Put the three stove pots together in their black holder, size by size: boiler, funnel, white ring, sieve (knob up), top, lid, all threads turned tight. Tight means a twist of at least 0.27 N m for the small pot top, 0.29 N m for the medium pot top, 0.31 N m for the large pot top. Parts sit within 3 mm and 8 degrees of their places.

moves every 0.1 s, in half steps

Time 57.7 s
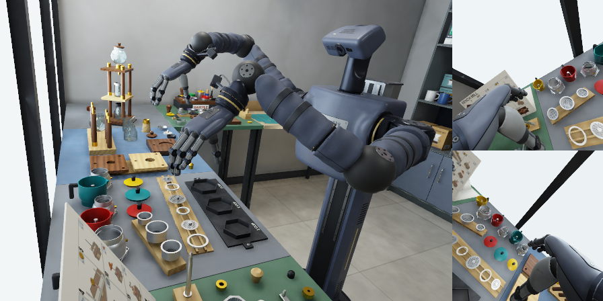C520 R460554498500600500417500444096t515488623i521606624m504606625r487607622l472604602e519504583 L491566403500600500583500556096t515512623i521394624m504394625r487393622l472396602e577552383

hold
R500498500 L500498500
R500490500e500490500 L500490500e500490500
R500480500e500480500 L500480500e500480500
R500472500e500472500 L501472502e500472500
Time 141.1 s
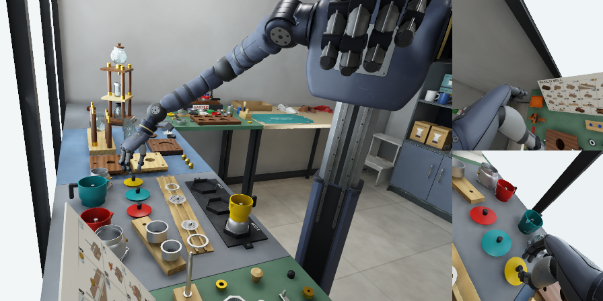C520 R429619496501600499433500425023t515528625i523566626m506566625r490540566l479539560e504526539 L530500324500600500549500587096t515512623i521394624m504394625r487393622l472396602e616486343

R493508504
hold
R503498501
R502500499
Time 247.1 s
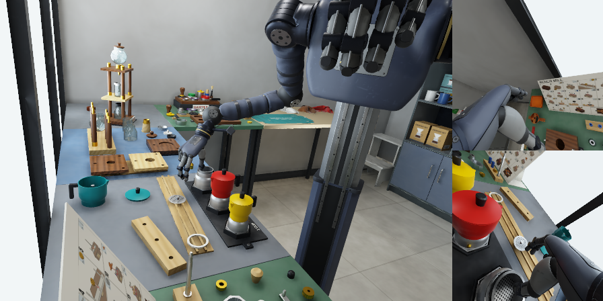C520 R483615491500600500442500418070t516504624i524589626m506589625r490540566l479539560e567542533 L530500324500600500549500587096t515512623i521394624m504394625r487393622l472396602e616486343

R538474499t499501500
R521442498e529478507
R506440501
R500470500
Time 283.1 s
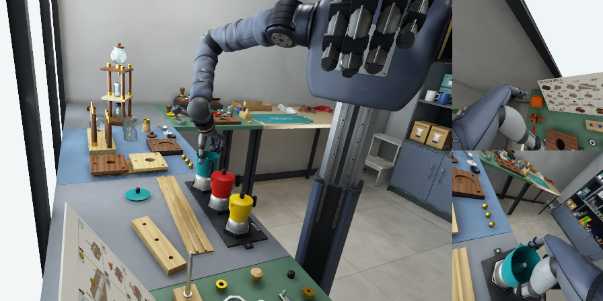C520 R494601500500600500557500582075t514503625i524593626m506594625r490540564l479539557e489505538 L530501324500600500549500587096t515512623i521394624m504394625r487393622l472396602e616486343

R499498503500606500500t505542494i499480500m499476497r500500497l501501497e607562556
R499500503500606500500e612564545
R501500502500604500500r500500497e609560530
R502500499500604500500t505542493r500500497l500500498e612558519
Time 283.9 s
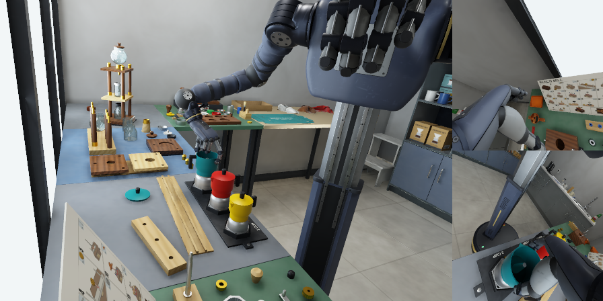C520 R494601500501600500586499449075t515503625i524592626m506593625r491540558l479540553e536529547 L530500324500600500549500587096t515512623i521394624m504394625r487393622l472396602e616486343

R502500499501604502500r499501499l500501499e623550461
R502500499501604502500
R500500500500604500500
R499500498500598500500i498481500r500502499l500501499
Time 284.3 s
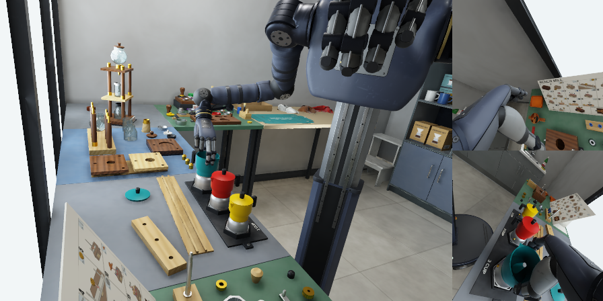C520 R494601500501600500525500403075t515503625i524592626m506593625r490541557l479541551e561537539 L530500324500600500549500587096t515512623i521394624m504394625r487393622l472396602e616486343

R501500497501562502500e565514461
hold
R499500498
R497500499
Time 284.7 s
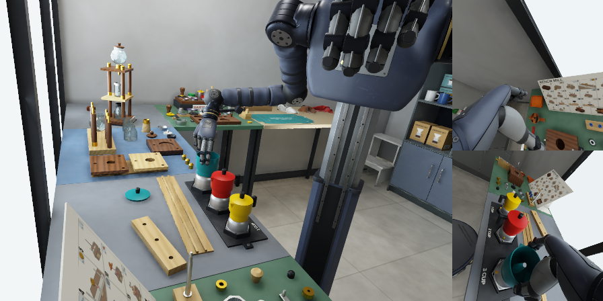C520 R494601500500600500487500401075t515503625i523592626m505593625r490543556l478542551e570539534 L530500324500600500549500587096t515512623i521394624m504394625r487393622l472396602e616486343

hold
hold
hold
Rt502522499i500490500m500488499
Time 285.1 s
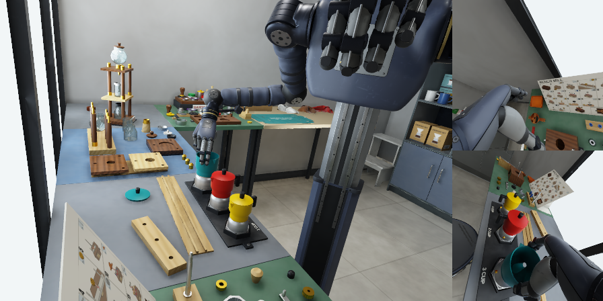C520 R494601500500600500488500401075t515503625i523593626m505593625r490543556l478542551e569539534 L530500324500600500549500587096t515512623i521394624m504394625r487393622l472396602e616486343

Rt500501500i501500500m500499500
Rt500499500i500502500m500501500
Rt500498500i500503500m500503500
Rt500497500i500503500m500504500
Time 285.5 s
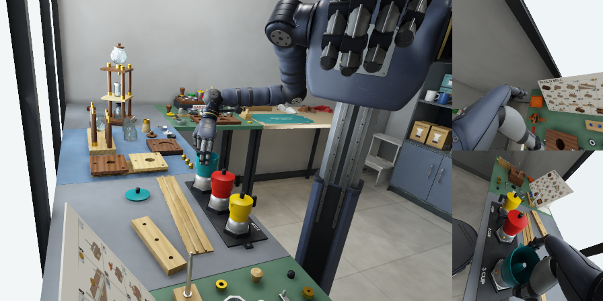C520 R494601500500600500488500401081t515499624i523595626m505595625r490543556l478542551e569539534 L530500324500600500549500587096t515512623i521394624m504394625r487393622l472396602e616486343

Rt500491500i500504501m500508500r500499502l500499501
Ri500506500m501506500r500497503l501497503
Rt500495500i500503500m501503500r500498506l500499504
Rr500499504l500499503
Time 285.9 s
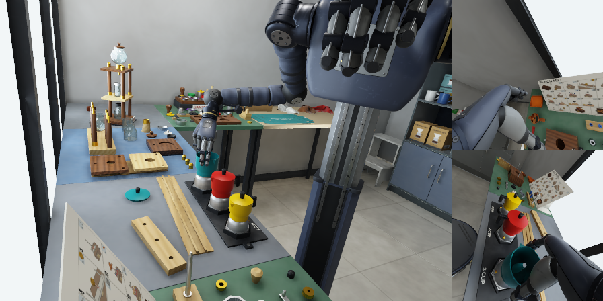C520 R494601500500600500488500401095t515491624i523601626m506602625r490540560l478540554e570539534 L530500324500600500549500587096t515512623i521394624m504394625r487393622l472396602e616486343

Rt500501500r500500503l500500506
Rr500500502
Rr500500502
R500486500r500500502
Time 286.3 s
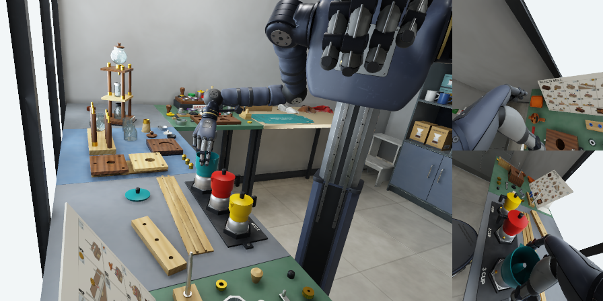C520 R494601500500600500488500401094t515492624i523601626m506602625r490540563l478540559e570539534 L530500324500600500549500587096t515512623i521394624m504394625r487393622l472396602e616486343

R500462500r500500502
R500458500500476500500r500500502
R500478500500434500500r500500502
R498496501500406500500
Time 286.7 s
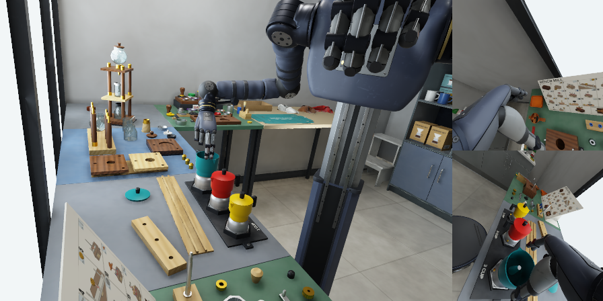C520 R494594500499600500520500402094t515492624i523601626m506602625r490540565l478540559e563535540 L531500324500600500549500587096t515512623i521394624m504394625r487393622l472396602e616486343

R497500499499396498500e390482538
R497500499499394498500
R499500498500396500500
R503500501502396499500
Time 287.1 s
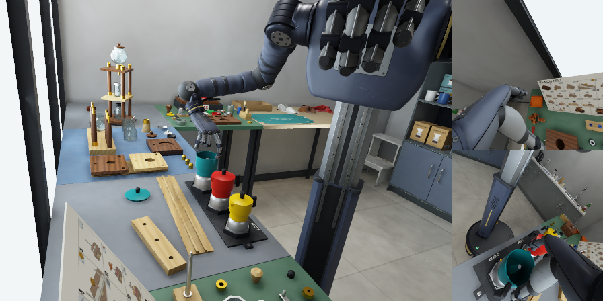C520 R494595500500600500584500445094t515492624i523601626m506602625r490540566l478540559e540530547 L530500324500600500549500587096t515512623i521394624m504394625r487393622l472396602e616485343

R502498499500396500500
R500498500500396500500
R500500500500396500500
R500500500500396500500
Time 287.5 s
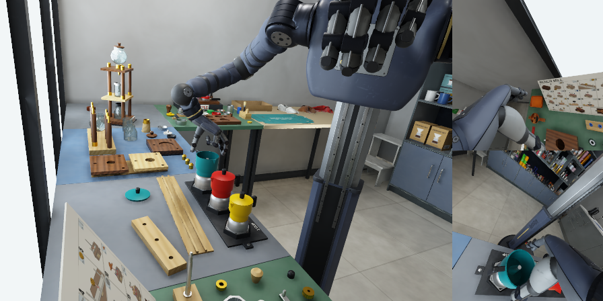C520 R494595500500600500598500522094t515492624i523601626m506602625r490540566l478540559e519523548 L530500324500600500549500587096t515512623i521394624m504394625r487393622l472396602e616485343

R500500500500396500500
R502498499500396500500e427462484
R501498497500396500500
R499506498500396500500e419448473
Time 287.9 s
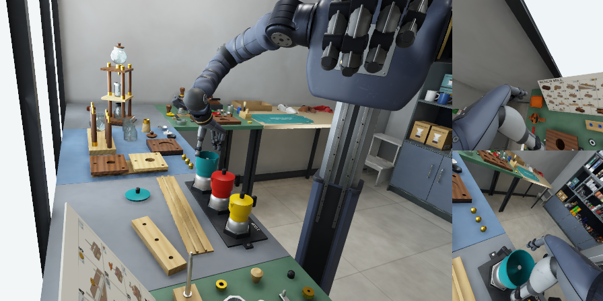C520 R494595500499600500553500585094t515492624i523601626m506602625r490540566l478540559e503514545 L530500324500600500549500587096t515512623i521394624m504394625r487393622l472396602e616486343

R500518500500396500500e403438457
R502526499500420500500e409448448
R502528499501462497500e444480456
R500522500e474496476
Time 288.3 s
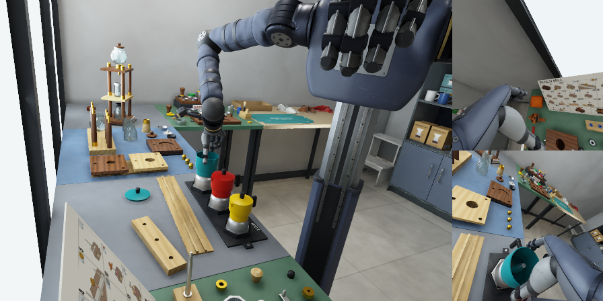C520 R494600500500600500508500600094t515492624i523601626m506602625r490540566l478540559e486505535 L530500324500600500549500587096t515512623i521394624m504394625r487393622l472396602e616485343

R501512502500502500500e493502493
Re497498499
hold
hold
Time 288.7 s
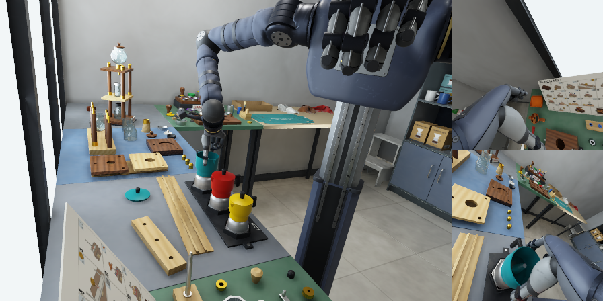C520 R494601500500600500509500600094t515492624i523601626m506602625r490540566l478540559e484505534 L530500324500600500549500587096t515512623i521394624m504394625r487393622l472396602e616485343

Rt500509500i500495499m500492500
R502500499t500513500i500491499m500488500e491494494
Rt500512500i500491499m500488500e491494494
R500498500500508500500t500503500i500490500m500490500
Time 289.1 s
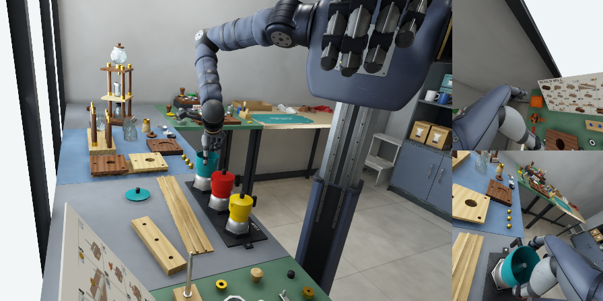C520 R494601500500600500510500600078t515500624i523593625m506593625r490540566l478540559e483504533 L530500324500600500549500587096t515512623i521394624m504394625r487393622l472396602e616486343

R500498500500544500500t500509501i500497501m500496500
R500500500500584500500t501526500i499491501m500490499r500500498l501500498e535512530
R500500500500602500500t504543496i499485501m499484498r500500497
R500500500500604500500t504544494i499480500m499479497l501500497
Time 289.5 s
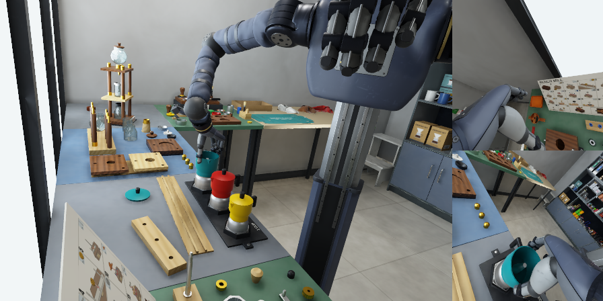C520 R494601500500600500565500576075t514503625i524593626m506593625r490540564l479540558e490506538 L530500324500600500549500587096t515512623i521394624m504394625r487393622l472396602e616485343

R500500500500604500500i499479500m499478497r500500497e591548550
R501500502498606501500t504542493r500500497l500500498e619572545
R503500501498606501500l500500498
R502500499500604500500r500500497l500500498e607554520
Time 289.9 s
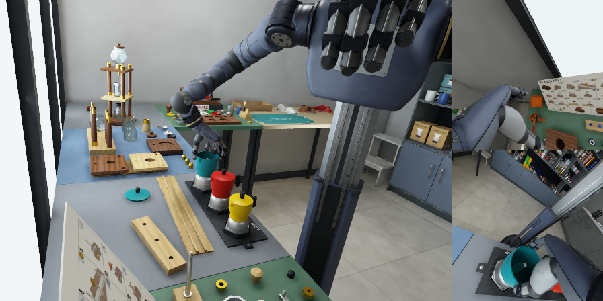C520 R494601500500600500600500506075t515503625i524593626m506593625r490540561l479540555e511518547 L530500324500600500549500587096t515512623i521394624m504394625r487393622l472396602e616486343

R500500500502604499500e614558508
R500500500500604500500t504542493r500501497l500501498e615552500
R502500499500604500500e620554485
R503500501500604500500
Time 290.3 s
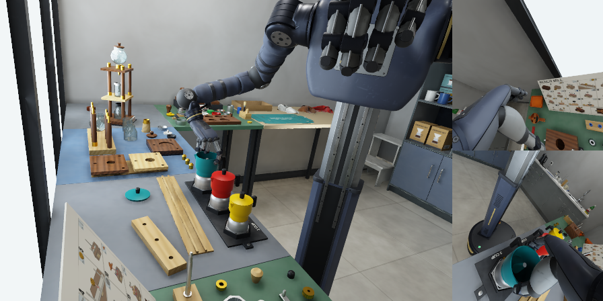C520 R494601500500600500581500441075t515503625i524593626m506593625r490541558l479541553e536530547 L530500324500600500549500587096t515512623i521394624m504394625r487393622l472396602e616485343

R502500499501604502500t504542493r499501498l500501498e617542467
R502500499501604502500
R502500499500604500500
R500500500500596500500r500502499e602520448
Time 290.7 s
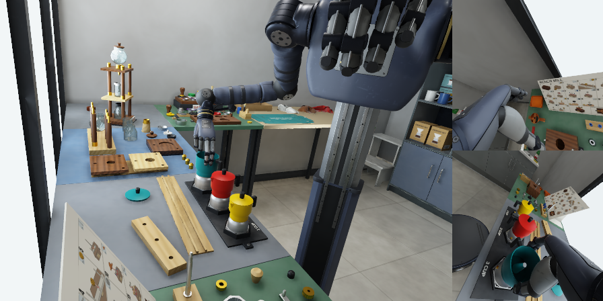C520 R494601500501600500505500400075t516503625i524593626m506593625r490542556l478542551e561537539 L530500324500600500549500587096t515512623i521394624m504394625r487393622l472396602e616486343

R500500500500560500500
hold
hold
R499500498500500500500
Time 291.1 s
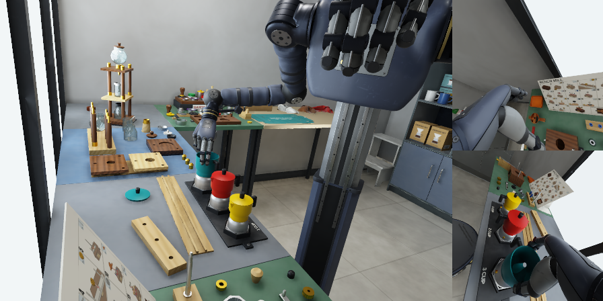C520 R494601500501600500488500401075t516503625i524593626m506593625r490543556l478542551e569539534 L530500324500600500549500587096t515512623i521394624m504394625r487393622l472396602e616485343

hold
hold
hold
hold
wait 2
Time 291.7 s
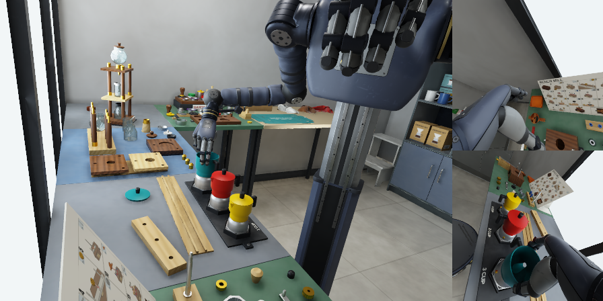C520 R494601500500600500488500401075t516503625i524593626m506593625r490543556l478542551e569539534 L530500324500600500549500587096t515512623i521394624m504394625r487393622l472396602e616485343

hold
Rt501532497i499484500m500484498
Rt500511501i500495501m500494500
Rt500499500i500501500m500501500
Rt500498500i500502500m500502500
Rt500498500i500504500m500504500
Rt500497500i500505500m500504500
Rt500491499i500506500m500507500r500498504l500499504
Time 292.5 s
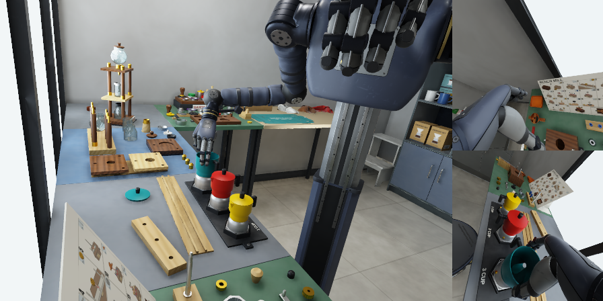C520 R494601500500600500488500401084t516498625i524598626m506597626r490543556l478542551e569539534 L530500324500600500549500587096t515512623i521394624m504394625r487393622l472396602e616485343

Rt499493500i500503500m500505500l500499503
Rr500498507l501498506
Rt499500500r500500504l500499503
Rr500500504l500500503
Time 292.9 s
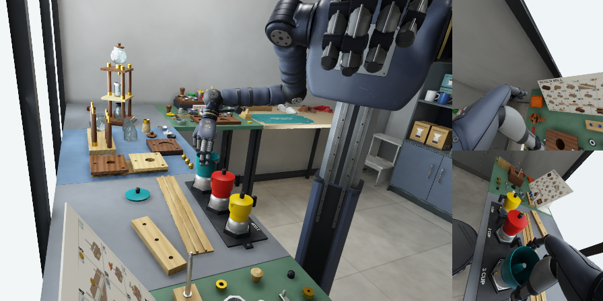C520 R494601500500600500488500401094t515492624i524601626m506601626r490541562l478539556e569539534 L530500324500600500549500587096t515512623i521394624m504394625r487393622l472396602e616485343

R500498500i500501500r500500502l500500502
R500494500r500500502
R500474500r500500502
R500456500500492500500l501500501
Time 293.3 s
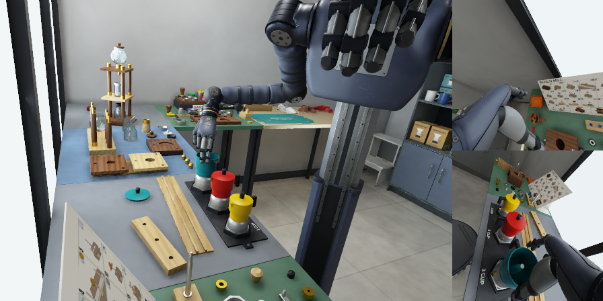C520 R494599500500600500487500401094t515492624i524602626m506601626r490541565l478539558e570538535 L530500324500600500549500587096t515512623i521394624m504394625r487393622l472396602e616485343

R500468500500456500500r500499501
R500490500500416500500r500499501
R497500499500398500500e399496532
R497500499500396500500e402506515
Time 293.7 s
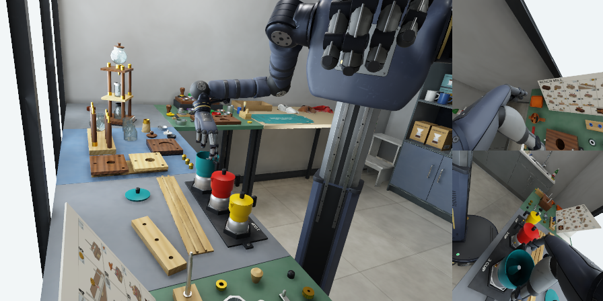C520 R494595500500600500539500408094t515492624i524602626m506602626r490540566l479540559e555535543 L530500324500600500549500587096t515512623i521394624m504394625r487393622l472396602e616486343

R499500498500396500500
R502498499500394500500e391468525
R503498501502394499500
R500500500502396499500
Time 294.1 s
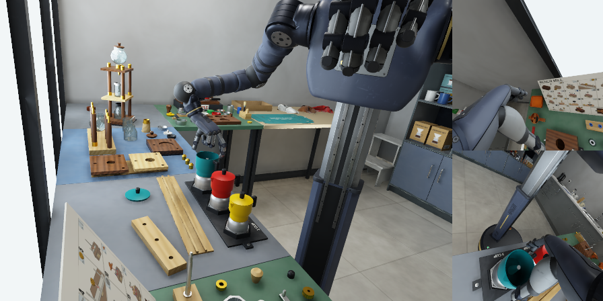C520 R494595500499600500596501473094t515492624i524602626m506602626r490540566l479540559e532530547 L530500324500600500549500587096t515512623i521394624m504394625r487393622l472396602e616486343

R498500501499396498500
R498500501499396498500
R500500500500396500500
R501500497500396500500
